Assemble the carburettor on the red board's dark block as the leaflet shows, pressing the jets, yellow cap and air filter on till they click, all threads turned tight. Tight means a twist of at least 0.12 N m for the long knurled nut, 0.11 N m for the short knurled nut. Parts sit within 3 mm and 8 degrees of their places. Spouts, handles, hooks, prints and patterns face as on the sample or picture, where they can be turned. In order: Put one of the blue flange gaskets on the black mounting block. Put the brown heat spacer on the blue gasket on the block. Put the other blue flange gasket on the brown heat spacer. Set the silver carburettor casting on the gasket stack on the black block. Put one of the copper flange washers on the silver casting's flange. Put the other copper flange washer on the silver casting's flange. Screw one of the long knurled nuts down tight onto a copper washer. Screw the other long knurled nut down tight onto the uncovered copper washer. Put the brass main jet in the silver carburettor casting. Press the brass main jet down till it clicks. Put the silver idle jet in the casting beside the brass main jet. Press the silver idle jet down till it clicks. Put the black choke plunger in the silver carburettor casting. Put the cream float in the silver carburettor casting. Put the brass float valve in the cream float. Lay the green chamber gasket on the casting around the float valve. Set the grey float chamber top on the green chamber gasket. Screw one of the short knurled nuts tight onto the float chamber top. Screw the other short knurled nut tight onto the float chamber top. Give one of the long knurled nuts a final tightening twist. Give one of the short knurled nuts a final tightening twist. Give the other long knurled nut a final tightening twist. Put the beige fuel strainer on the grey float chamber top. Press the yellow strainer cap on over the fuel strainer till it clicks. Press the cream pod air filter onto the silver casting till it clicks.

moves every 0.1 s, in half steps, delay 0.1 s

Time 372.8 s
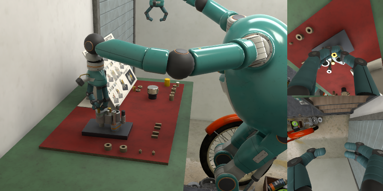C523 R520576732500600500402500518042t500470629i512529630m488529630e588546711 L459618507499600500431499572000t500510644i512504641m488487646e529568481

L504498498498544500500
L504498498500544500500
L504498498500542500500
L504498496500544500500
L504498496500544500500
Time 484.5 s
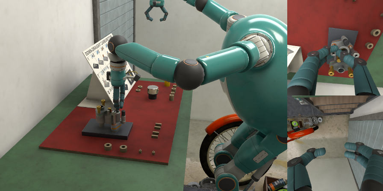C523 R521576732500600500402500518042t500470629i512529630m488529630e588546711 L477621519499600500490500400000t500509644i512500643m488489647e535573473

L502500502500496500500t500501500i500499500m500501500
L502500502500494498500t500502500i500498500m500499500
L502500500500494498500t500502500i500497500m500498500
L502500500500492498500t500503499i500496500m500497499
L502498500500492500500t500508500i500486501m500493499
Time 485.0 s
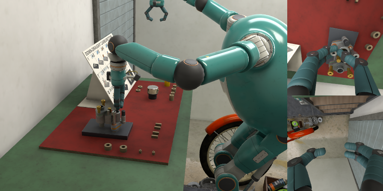C523 R521576732500600500402500518042t500470629i512529630m488529630e588546711 L478621519499600500496500400002t500512645i512498644m488487647e535573473

L502498502500494500500i500482502m500493499
L500498502t500505501i500479503m500493500
hold
Li500495502m500500501
Lt500501500i500498501m500501500
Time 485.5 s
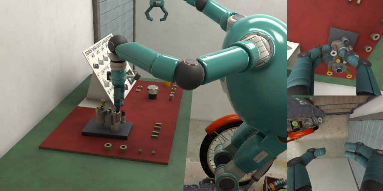C523 R521576732500600500402500518042t500470629i512529630m488529630e588546711 L478621519499600500500500400023t500519645i512478646m488479647e535573473

L502488500i500503501
L504468504t500501500i500502500
L519464524500508500500
L542480554500516500500
L558498574500522500500
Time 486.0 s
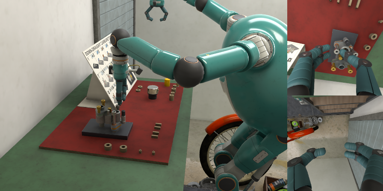C523 R521576732500600500402500518042t500470629i512529630m488529630e588546711 L481615523499600500496500400022t500520645i512480647m488481647e535572473

L565508580500526498500
L567512582500528498500
L565512584500526500500
L565510584500526500500e476502537
L567512584500526498500e474494541
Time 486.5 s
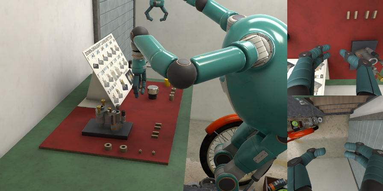C523 R521576732500600500402500518042t500470629i512529630m488529630e588546711 L498618545499600500472499404022t500520645i512480647m488481647e531575479

L567512584502526498500
L567512584502526498500
L565512584500528500500e471514567
L563512586500528500500e469494572
L559512586500526500500e472494579
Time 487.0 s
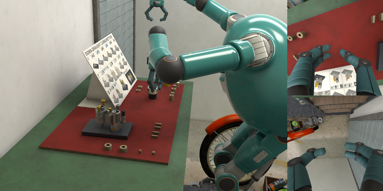C523 R521576732500600500402500518042t500470629i512529630m488529630e588546711 L516621569499600500448499415022t500520645i512480647m488481647e523577494

L554512591502528498500e477506589
L548512594502528498500
L544514596500528500500
L542514598500530500500
L542512598502530500500
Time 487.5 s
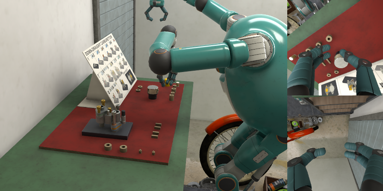C523 R521576732500600500402500518042t500470629i512529630m488529630e588546711 L530625594500600499427499431022t500520645i512480647m488481647e517578519

L542512596502528500500
L540514596502528500500
L540514596500528500500
L542512598500530500500
L540512594502528500500
